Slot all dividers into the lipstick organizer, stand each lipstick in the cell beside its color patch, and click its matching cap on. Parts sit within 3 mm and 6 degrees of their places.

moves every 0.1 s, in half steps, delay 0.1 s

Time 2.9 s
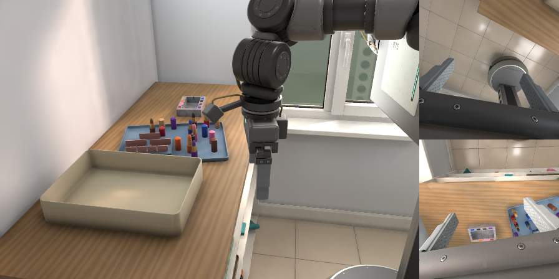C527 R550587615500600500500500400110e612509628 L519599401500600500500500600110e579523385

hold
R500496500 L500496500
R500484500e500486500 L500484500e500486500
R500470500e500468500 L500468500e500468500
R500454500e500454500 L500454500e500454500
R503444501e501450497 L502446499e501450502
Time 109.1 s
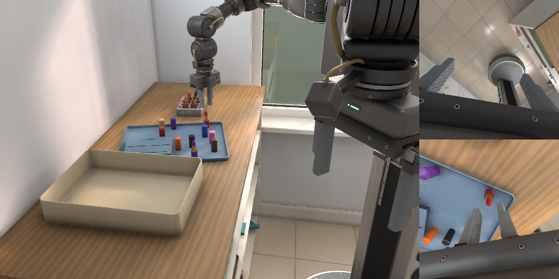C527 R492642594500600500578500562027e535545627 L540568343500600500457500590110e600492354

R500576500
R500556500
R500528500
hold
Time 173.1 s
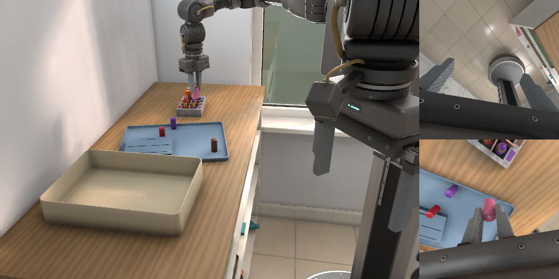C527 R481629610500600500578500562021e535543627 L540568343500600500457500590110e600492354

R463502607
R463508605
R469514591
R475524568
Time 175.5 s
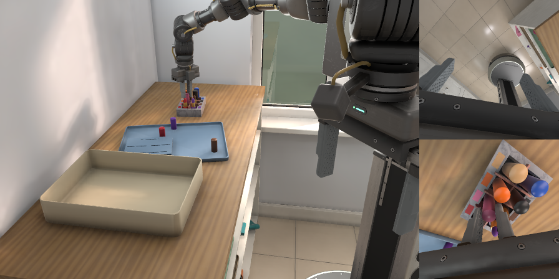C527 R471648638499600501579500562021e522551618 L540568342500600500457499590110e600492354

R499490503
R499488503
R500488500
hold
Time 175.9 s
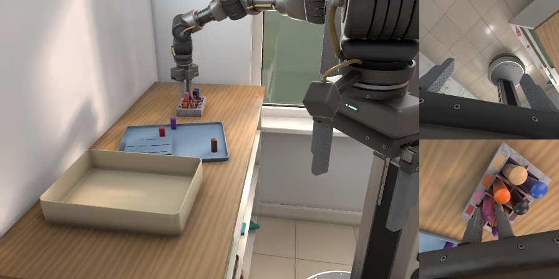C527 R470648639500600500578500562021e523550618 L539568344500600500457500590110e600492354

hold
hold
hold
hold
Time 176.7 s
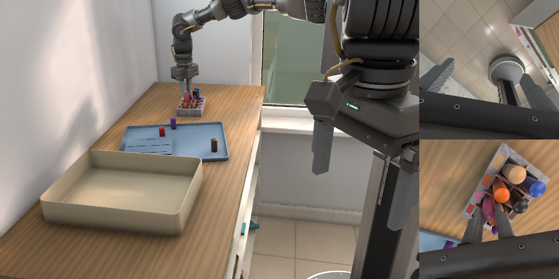C527 R471648638500600500578500562021e522550618 L540568343500600500457500590110e600492354

hold
hold
hold
hold
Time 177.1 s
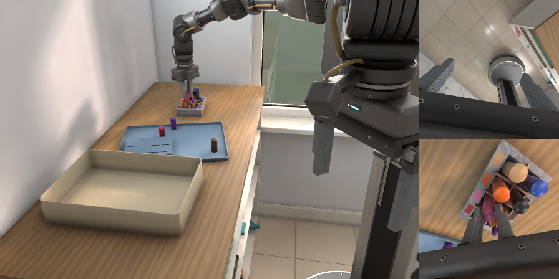C527 R471648638500600500578500562021e523550618 L540568343500600500457500590110e600492354

R500502500500500500510
R500502500500500500509
hold
hold
hold
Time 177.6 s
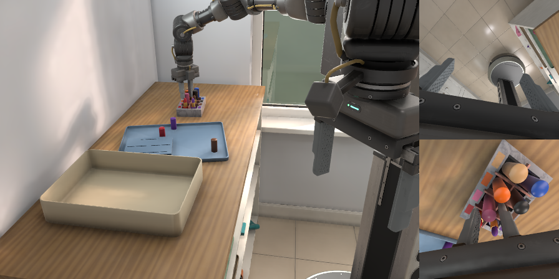C527 R471649638500600500578500562030e523550618 L539568343500600500457500590110e600492354

hold
R500490500
R500478500
R501458497
R505440488
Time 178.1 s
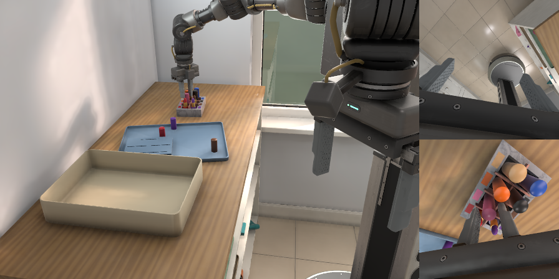C527 R471646638500600500578500562030e524549619 L539568343500600500457500590110e600492354

R513438463
R521454429
R528474404
R532488393
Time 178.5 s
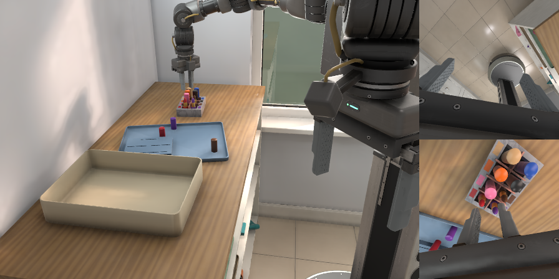C527 R474636629500600500578500562030e531545625 L540568343500600500457500590110e600492354

R533498390
R534502392
R534502392
R533500390
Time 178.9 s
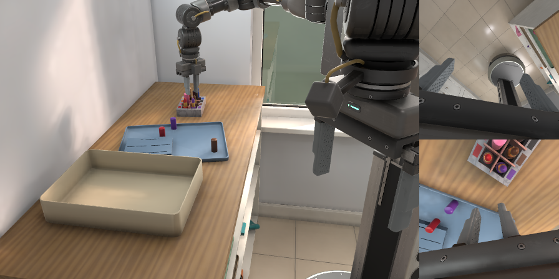C527 R480635608499600501578500562030e533544626 L540568343500600500457500590110e600492354

R533500390
R532502388
R533502390
R532500393e454500469 Le502500499
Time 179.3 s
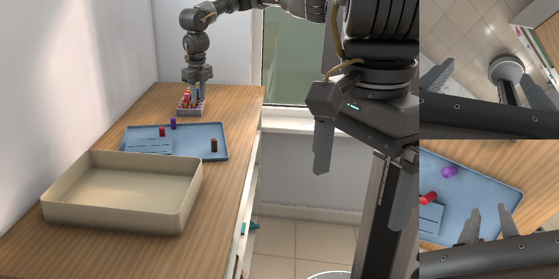C527 R487635586499600501578500562030e528545623 L540568343500600500457500590110e600492354

R533500390
R533500390
R534504392
R532506393
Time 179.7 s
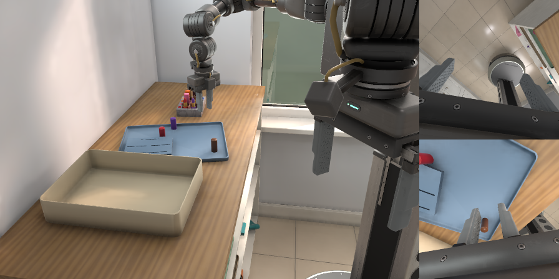C527 R493635565499600500578500562030e516546613 L540568343500600500457500590110e600492354

R528514406
R524524426
R516528454
R507526479e482506478
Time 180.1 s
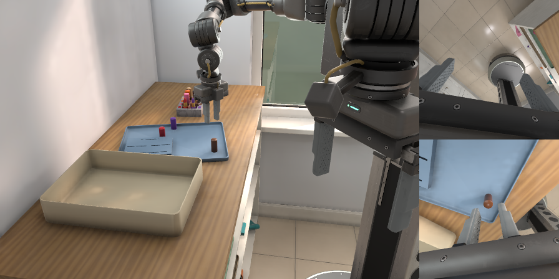C527 R498638547500600500578500562030e506550602 L539568343500600500457500590110e600492354

R502518495e494502492
hold
hold
hold
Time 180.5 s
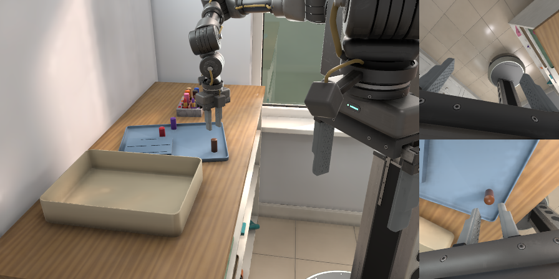C527 R499641546500600500578500562030e505550601 L540568343500600500457500590110e600492354

hold
R500524500
R500550500
R500564500
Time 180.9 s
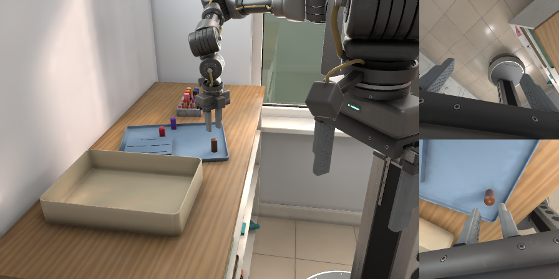C527 R499646546500600500578500562030e505552600 L540568343500600500457500590110e600492354

R498562501
R498548501
R500530500
R502512499
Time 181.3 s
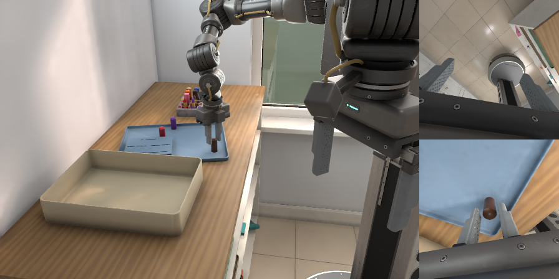C527 R499656546500600500578500562030e505557599 L539568343500600500457500590110e600492354

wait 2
R500500500
hold
R500500500500500500470
hold
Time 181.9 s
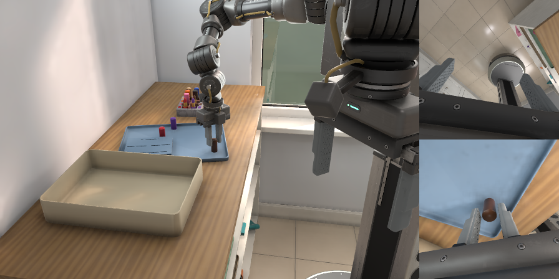C527 R499656546500600500578500562030e505558599 L539568343500600500457500590110e600492354

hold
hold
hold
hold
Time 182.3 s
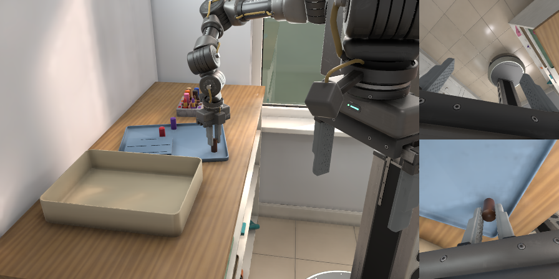C527 R499656546500600500578500562021e505558599 L540568343500600500457500590110e600492354

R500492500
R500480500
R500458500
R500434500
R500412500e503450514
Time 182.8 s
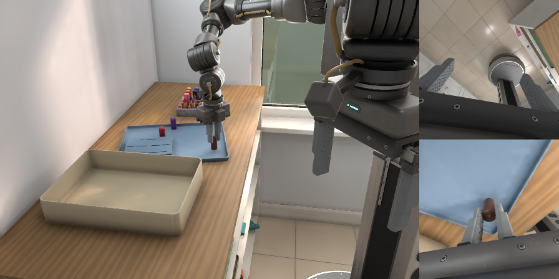C527 R499651546500600500578500562021e505554600 L539568343500600500457500590110e600492354

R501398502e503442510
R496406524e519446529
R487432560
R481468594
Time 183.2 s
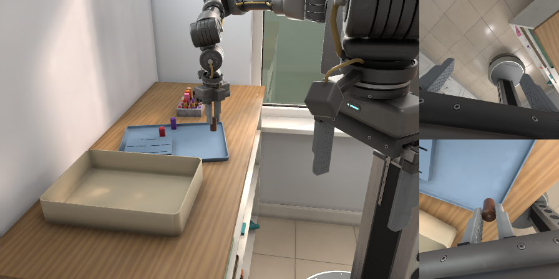C527 R498632548499600500578501562021e510544607 L540568343500600500457500590110e600492354

R478486609
R477496616
R475498613
R476500610
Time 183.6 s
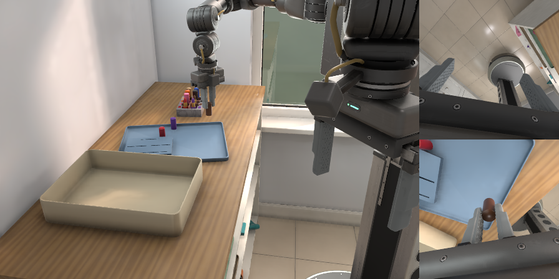C527 R494630570500600499578500562021e525544620 L540568343500600500457500590110e600492354

R478500609
R479500611
R476500614
R477500612
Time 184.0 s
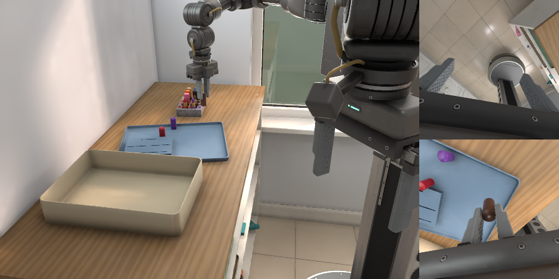C527 R489629592500600499578500562021e536544627 L540568343500600500457500590110e600492354

R476500610
R476500610
R476500610
R478502609
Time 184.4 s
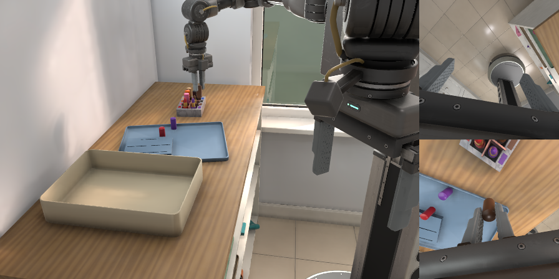C527 R484630614500600499578500562021e540543629 L540568343500600500457500590110e600492354

R478506609
R478514596
R483524571
R488526539
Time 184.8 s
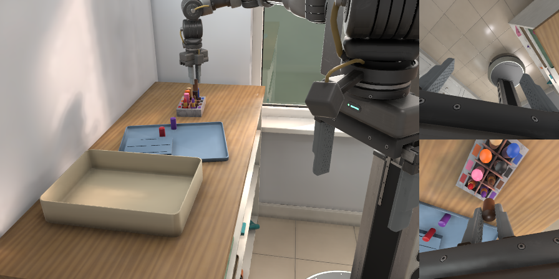C527 R480631634500600499578500562021e537544628 L540568343500600500457500590110e600492354

R495522516
R498514501
hold
hold
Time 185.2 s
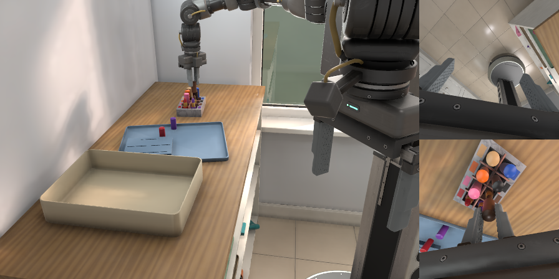C527 R479635637500600500578500562021e535544627 L539568343500600500457500590110e600492354

R500500500
hold
R500502500
R500516500
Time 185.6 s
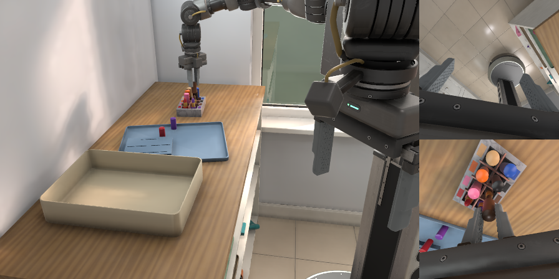C527 R479636637500600500578500562021e535544627 L539568343500600500457500590110e600492354

R500530500
R500542500
R500544500
R500538500
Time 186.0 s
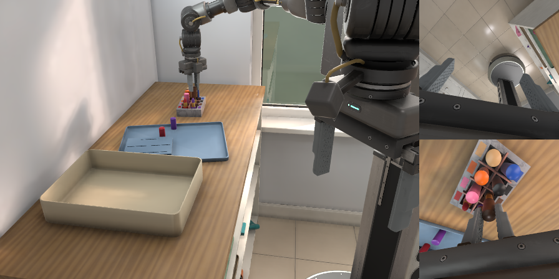C527 R479643637500600500578500562021e533546625 L540568343500600500457500590110e600492354

R500532500
R502528499
R502526499
R500522500
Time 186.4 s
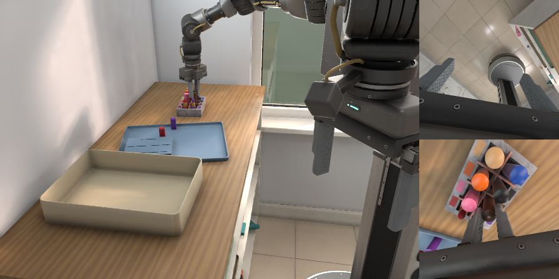C527 R479648637500600500578500562021e531547624 L540568343500600500457500590110e600492354

R500524500
hold
R498522501
R497506504
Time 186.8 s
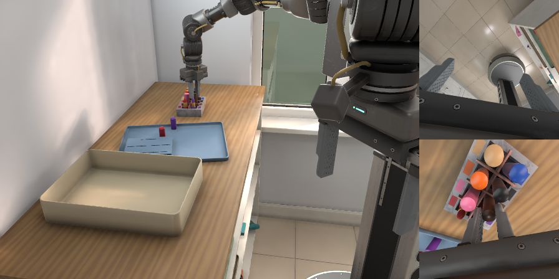C527 R480648637499600501579500562021e531548624 L540568342500600500457500590110e600492354

R499490503
R498488501
R500488500
hold
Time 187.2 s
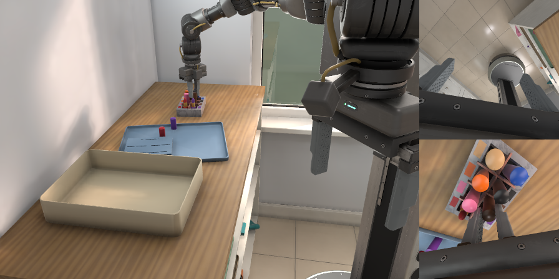C527 R479647638500600500578500562021e532547625 L539568344500600500457500590110e600492354

hold
hold
hold
hold
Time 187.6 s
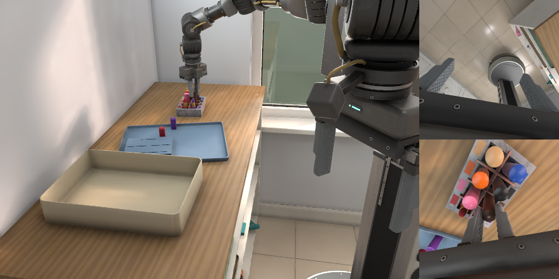C527 R479647637500600500578500562021e532547625 L540568343500600500457500590110e600492354

hold
R501506497
R501510497
R501510497
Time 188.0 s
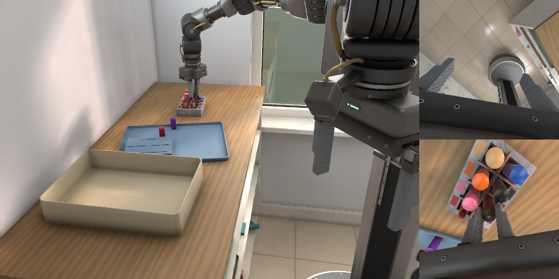C527 R479648637500600500578500562021e531547624 L540568343500600500457500590110e600492354

hold
hold
hold
hold
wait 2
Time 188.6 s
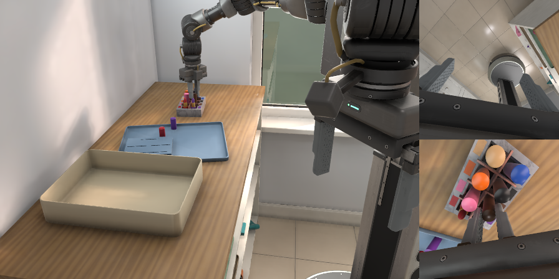C527 R479648637500600500578500562021e531547624 L540568343500600500457500590110e600492354

R501502502
hold
hold
R501502502500500500510
R500502500500500500509
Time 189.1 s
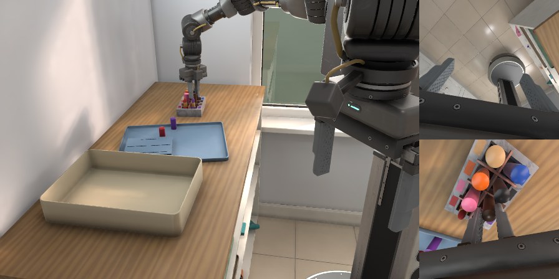C527 R479648637500600500578500562022e531548624 L540568343500600500457500590110e600492354

hold
hold
R502492499
R502478499
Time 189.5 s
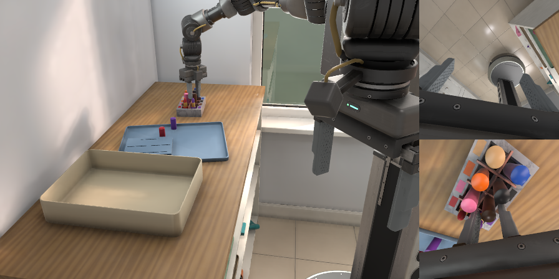C527 R479648637500600500578500562030e531547625 L539568343500600500457500590110e600492354

R500460496
R495440489
R486438467
R472454434
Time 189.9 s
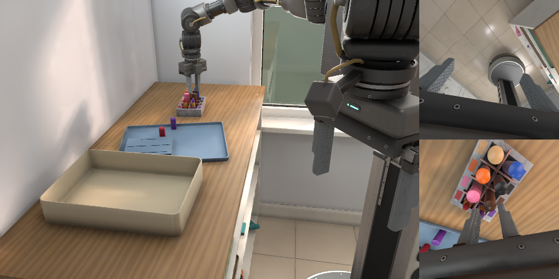C527 R478638635499600500578501562030e534545626 L540568343500600500457500590110e600492354

R460474410
R456490401
R455498399
R459500402
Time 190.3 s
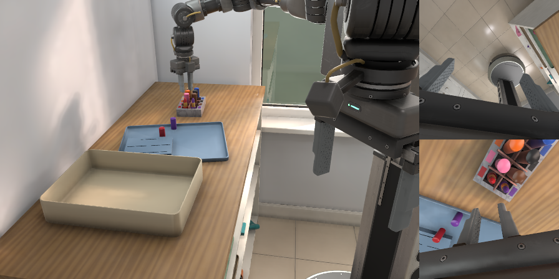C527 R470635616500600500578500562030e527546622 L539568343500600500457500590110e600492354

R458500400
R458500400e448502457
R458500400
R456498401
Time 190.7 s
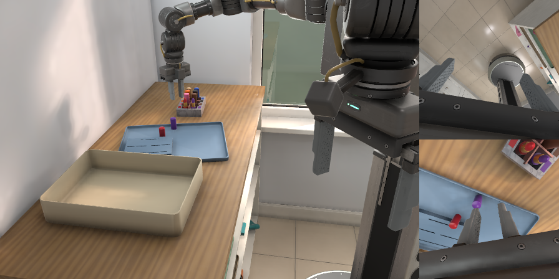C527 R462635597500600500578501562030e516547614 L540568343500600500457500590110e600492354

R458502400
R458508400e441496435
R464514413
R468522431
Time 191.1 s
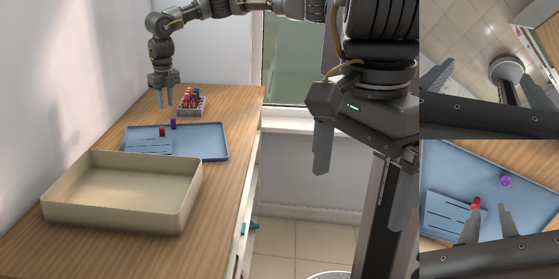C527 R454636577500600500578500562030e505547601 L539568343500600500457500590110e600492354

R482528458
R489526478
R498518496
hold
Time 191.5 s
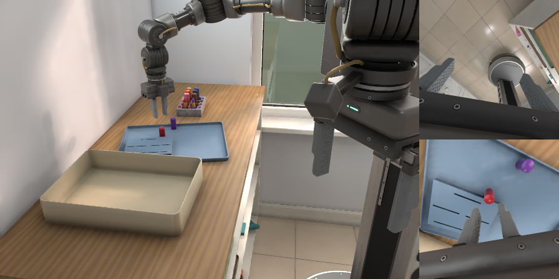C527 R451641572500600500578500562030e502549596 L539568343500600500457500590110e600492354

hold
hold
hold
hold
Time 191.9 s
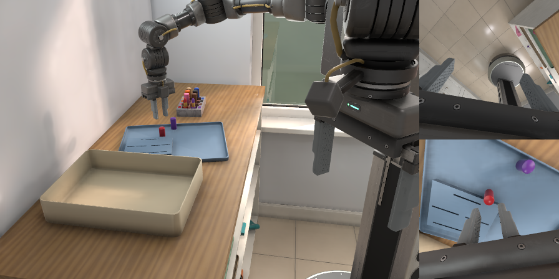C527 R451642572500600500578500562030e502549596 L540568343500600500457500590110e600492354

R500500500
R500514500
R499536498
R502556499
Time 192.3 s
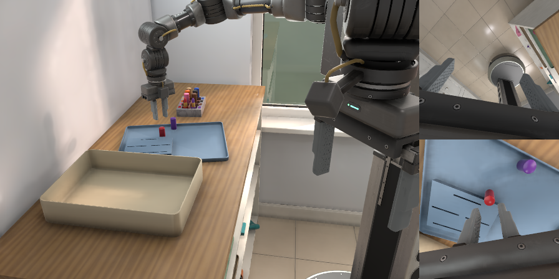C527 R451645572500600500578500562030e501551595 L540568343500600500457500590110e600492354

R499562498
R500556500
R500540500
R501522502
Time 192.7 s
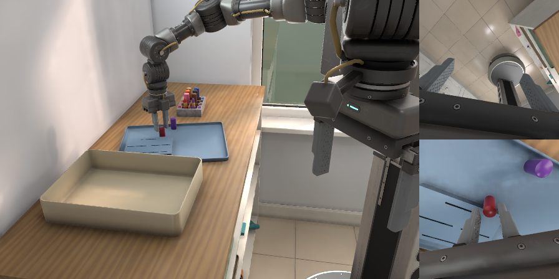C527 R451655572500600500578500562030e500557592 L539568343500600500457500590110e600492354

hold
hold
hold
hold
hold
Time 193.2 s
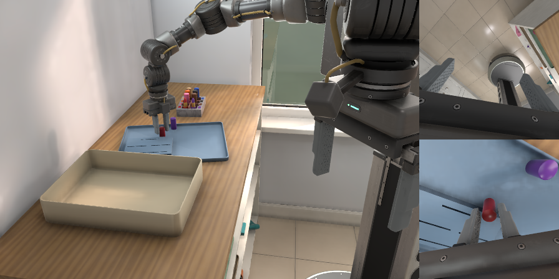C527 R451656572500600500578500562030e500557592 L539568343500600500457500590110e600492354

R502500499500500500470
hold
hold
hold
R500498500
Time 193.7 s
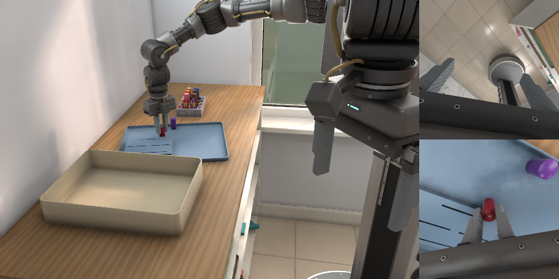C527 R451656572500600500578500562021e500557592 L540568343500600500457500590110e600492354

R500486500
R500470500
R500444500
R500422500
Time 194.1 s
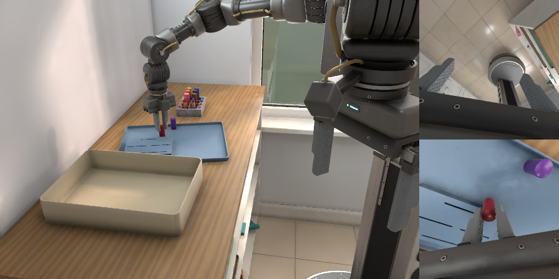C527 R451651572500600500578500562021e501554594 L539568343500600500457500590110e600492354

R500402500
R504398509e506440522
R514418542e521436534 Le498500501
R527450578e539458552
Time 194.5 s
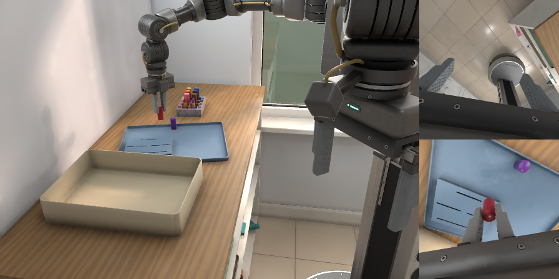C527 R452632574499600500578501562021e504543599 L540568343500600500457500590110e600492354

R535478603e551484562
R537492611e555498558
R536500614
R537502611
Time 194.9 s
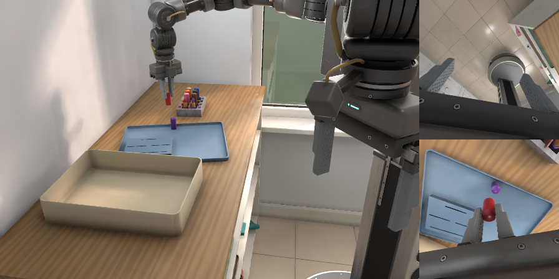C527 R459630596500600499578501562021e514542611 L540568343500600500457500590110e600492354

R535500608
R535498608
R536502609
R534510606
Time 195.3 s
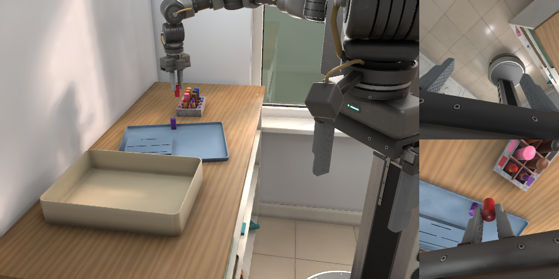C527 R466630617500600499578501562021e523543619 L540568343500600500457500590110e600492354

R528520584
R517526554
R508526525
R502520508
